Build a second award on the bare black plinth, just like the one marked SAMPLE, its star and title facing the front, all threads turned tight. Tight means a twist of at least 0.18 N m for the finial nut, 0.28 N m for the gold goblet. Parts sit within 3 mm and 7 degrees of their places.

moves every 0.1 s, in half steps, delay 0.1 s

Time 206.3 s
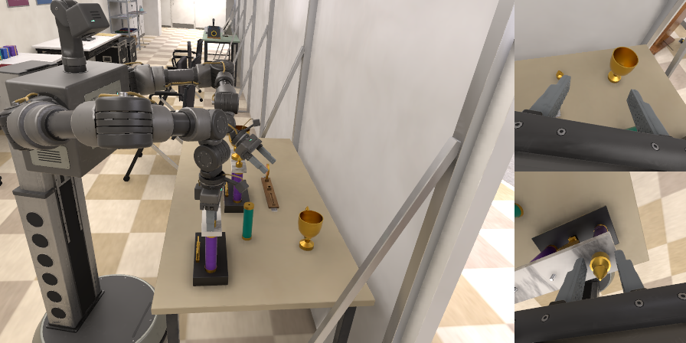C526 R479647460500600501513501401040e441557416 L524636538577557470464500407080e472575620

R500498500500388500500
R500498500500388500500e499480510
R500500500500388500500
R500498500500390500500
R500498500500390500500e499480510
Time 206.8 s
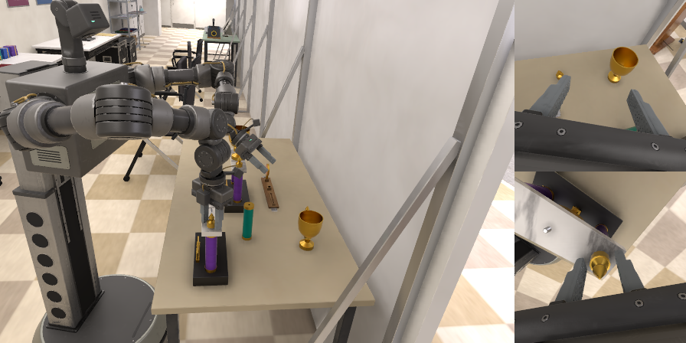C526 R479646460499600501589501455040e441554418 L524636538577557470464500407080e472575620

R498498500500388498500
R498500500500388498500
R500500500500388500500
R500500500500388500500e500480514
R500500500500390500500
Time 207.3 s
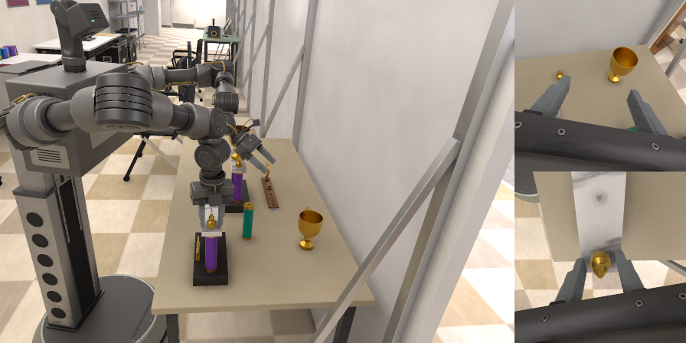C526 R479646460499600500587500549040e441549420 L524636538577557470464500407080e472575620

R500498502500390500500e498494500
R498500500500388500500
R500500498502388500500
R500500500502390500500e500504496
R500500500500390498500
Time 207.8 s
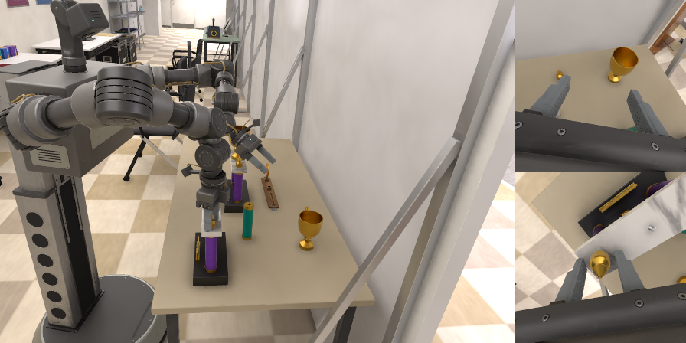C526 R479646460499600501508500600040e441548421 L524636538577557470464500407080e472575620

R500500500500390498500
R500498500500388500500e500502498
R498500500500388500500
R500500500502388500500
R500500500502388500500e500500498
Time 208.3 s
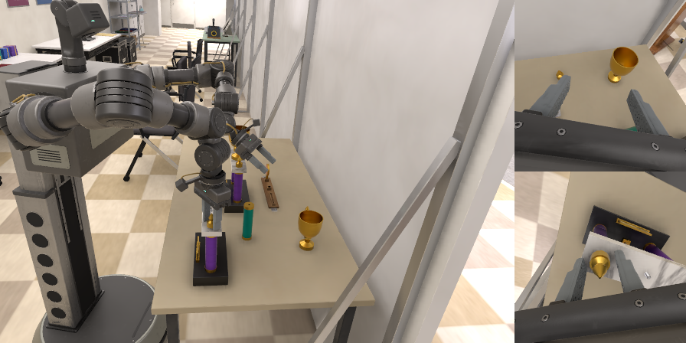C526 R479646460500600500422499563040e441548421 L524636538577557470464500407080e472575620

R500498500500388500500
R498500500500390500500
R500500500500388500500e500504498
R500500500500388500500
R500500500500396500500
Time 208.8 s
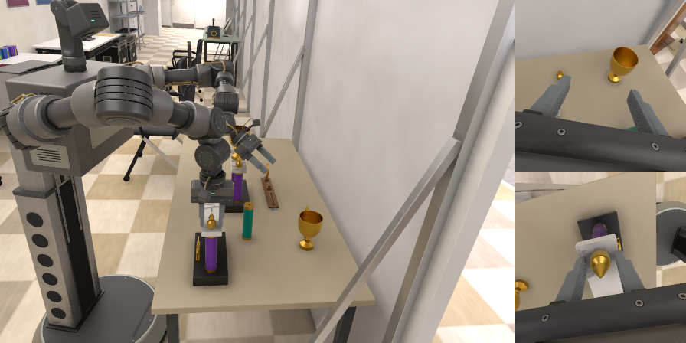C526 R479646460499600500404499471040e441548421 L524636538577557470464500407080e472575620

R500500500500432500500
R498500500500472500500
hold
hold
hold
R500498500500500500460
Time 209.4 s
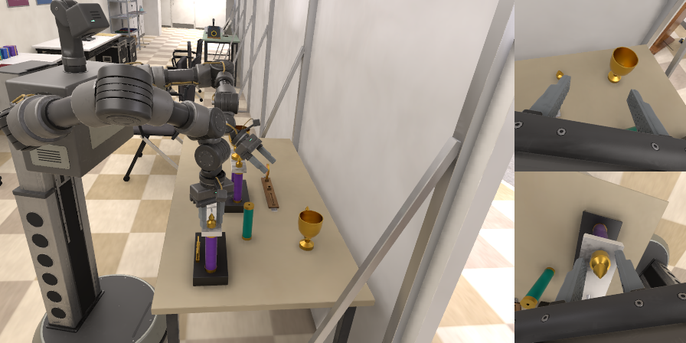C526 R479646460499600500417500444040e441547421 L524636538577557470464500407080e472575620

hold
R500500500
hold
hold
hold
R500500500500524500500
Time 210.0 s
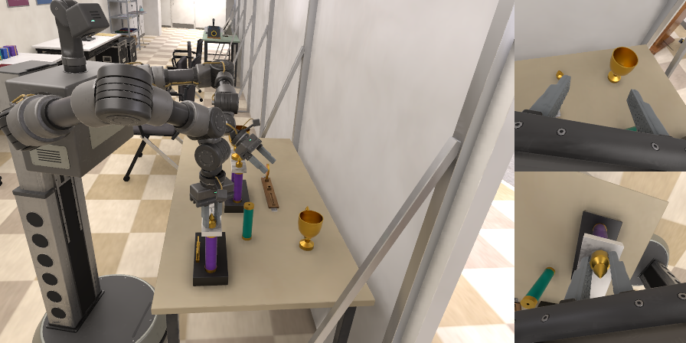C526 R479646460499600500417500444024e441547421 L524636538577557470464500407080e472575620

R500500500500564500500
R500500500500598500500
R500500500500610500500
R500500500500612500500
R500500500500612500500e501514492
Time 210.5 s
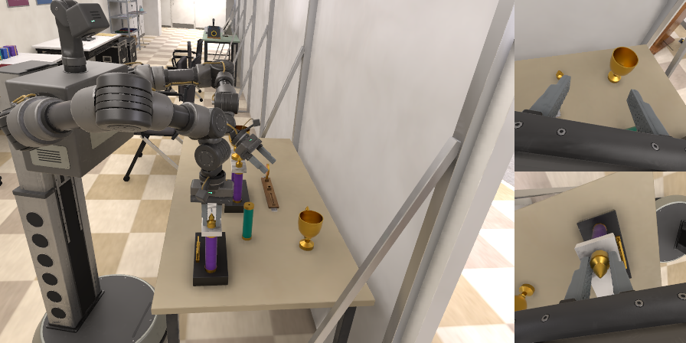C526 R479646460500600500401499517024e441551419 L524636538577557470464500407080e472575620

R500500500500612500500
R500500500500614500500
R500500500500612500500
R500500500500612502500
R500500500500612502500e502512496
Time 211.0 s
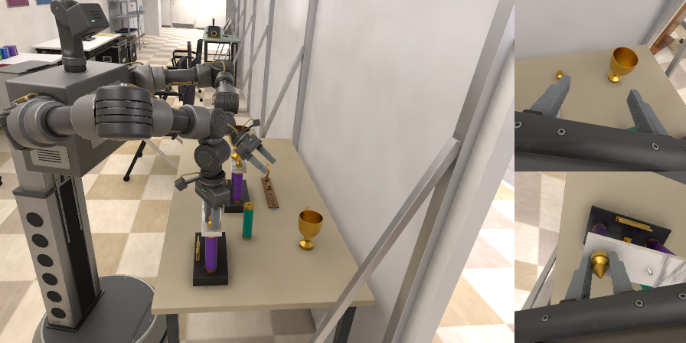C526 R479646460500600501459499591024e441556417 L524636538577557470464500407080e472575620

R500500500500610502500e502502502
R500500500498612500500e500492504
R498500500498612500500
R498500500500612502500e500506498
R498500500500612502500e500496504
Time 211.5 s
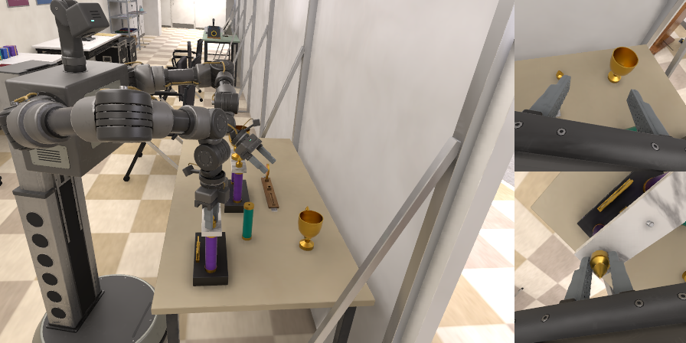C526 R479646460500600501552499585024e441556416 L524636538577557471464500407080e472575620

R500500502500612502500
R500500502498612500500e502504502
R500500502498614502500e500496502
R500500502500612502500e501492506
R500500502500610502500
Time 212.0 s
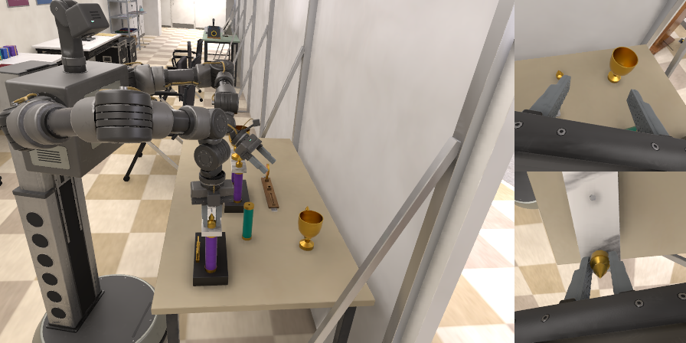C526 R479646460500600500600500503024e441555417 L524636538577557470464500407080e472575620

R500500502500610502500e502506500
R500500502500612502500e500496502
R500500502500612500500
R500500502500612500500e502508498
R500500502500612502500e500498502
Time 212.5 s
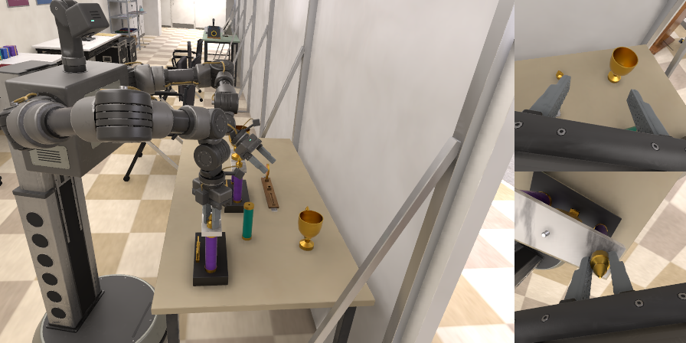C526 R479646460500600500559500420024e441556416 L524636538577557470464500407080e472575620

R500500502500614502500e500494504
R500500502500612500500
R500500500500588500500
R500500500500546500500
hold
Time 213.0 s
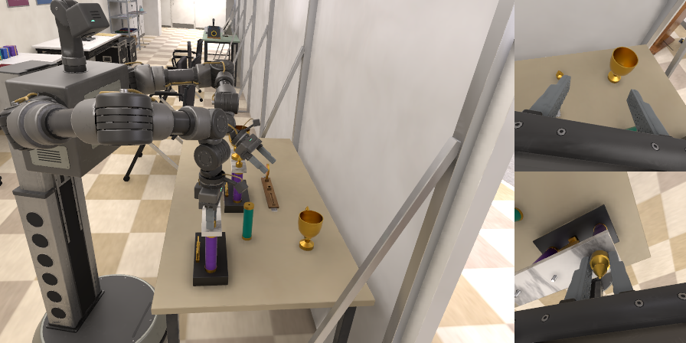C526 R479646460500600500485500401024e441557416 L524636538577557470464500407080e472575620

R500500500500502500500
hold
R502500500500500500516
R502500500500496500500
R500500500500486500500
R500500500500450500500e499486506
R500500500500414500500
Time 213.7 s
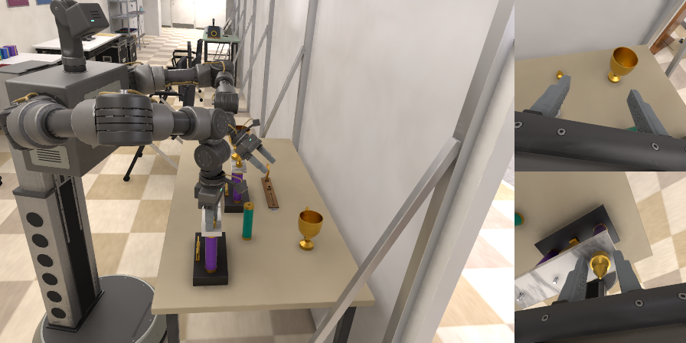C526 R479646460500600500491500400040e441557416 L524636538577557470464500407080e472575620

R500500500500394500500
R498500502500390500500e499484508
R500500500500388500500
R500498500500386500500
R500500500500388500500e497480506
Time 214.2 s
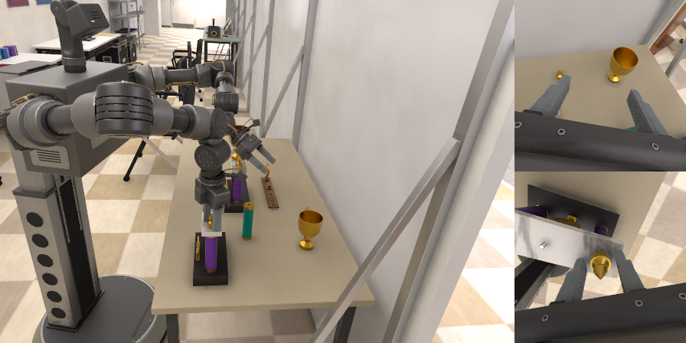C526 R479647460499600500574500433040e441553418 L524636538577557470464500407080e472575620

R500498500502388500500
R498498500500390500500
R498500500500388500500e497480508
R500500500500388498500e498490504
R500500500500388498500
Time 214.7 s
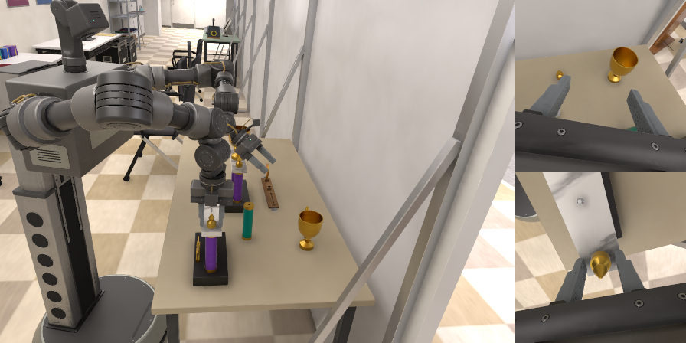C526 R479646460499600500597501524040e441548421 L524636538577557470464500407080e472575620

R500500500502388500500
R500500500500390500500e500502498
R500500498500388500500
R498500500500388500500
R500498500500388500500e500502498
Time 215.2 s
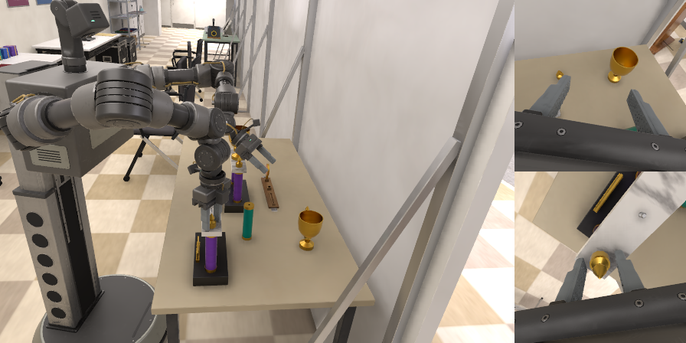C526 R479647460500600500535500594040e441548421 L524636538577557470464500407080e472575620

R500500500500388500500
R500500500502390500500
R500500500502390500500e500500498
R498500500500388500500e499506494
R500500500500388498500
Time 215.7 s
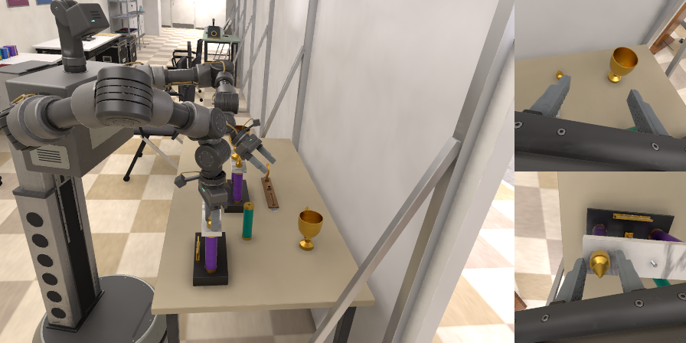C526 R479646460499600500442499581040e441548420 L524636538577557470464500407080e472575620

R500500500500388500500e500500500
R500498500500388500500
R500500500500390500500
R500500500502388500500e500502498
R500500500502388500500e499508494
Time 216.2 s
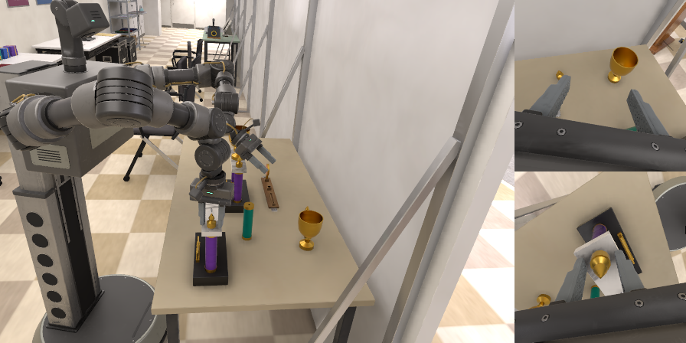C526 R479647460500600500400500498040e441548421 L524636538577557470464500407080e472575620

R500500500500396500500
R500500500500432500500
hold
hold
R500500500500500500500
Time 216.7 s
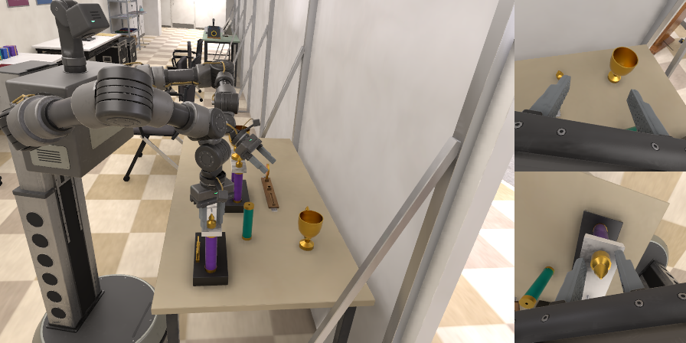C526 R479646460499600500419500442040e441548421 L524636538577557470464500407080e472575620

hold
hold
R498498500500500500460
hold
hold
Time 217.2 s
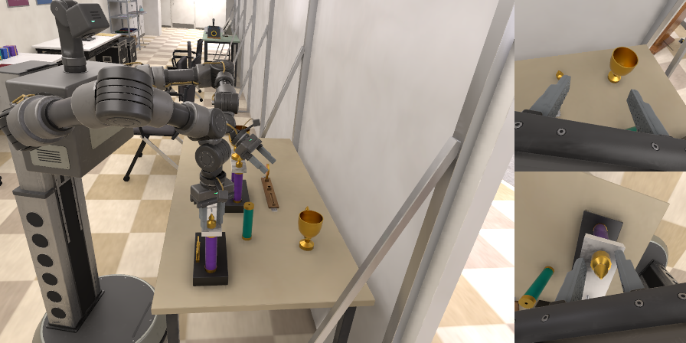C526 R479646460499600500419500442030e441548421 L524636538577557470464500407080e472575620

hold
hold
hold
R500500500500524500500
R500500500500566500500
R500500500500598500500
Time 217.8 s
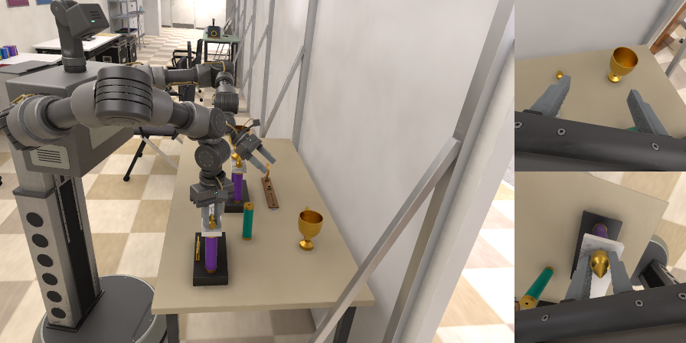C526 R479646460499600500413500451024e441549420 L524636538577557470464500407080e472575620

R500500500500610500500
R500500500498612500500
R500500500498614500500
R500500500500612500500e501514492
R500500500500612500500
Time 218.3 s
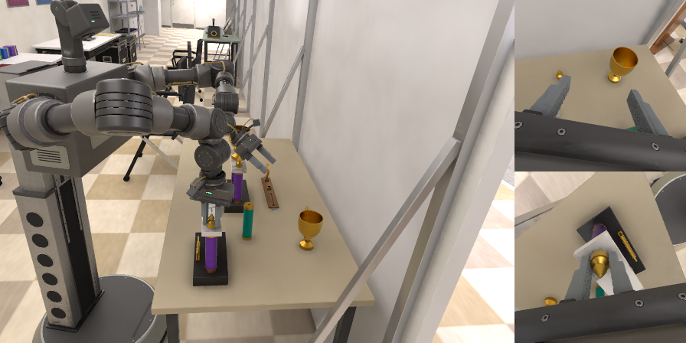C526 R479646460500600500410500543024e441553418 L524636538577557470464500407080e472575620

R500500500500612500500
R500500500500614500500
R500500500500612502500e502510496
R500500500500612502500e500494504
R498500500500612502500
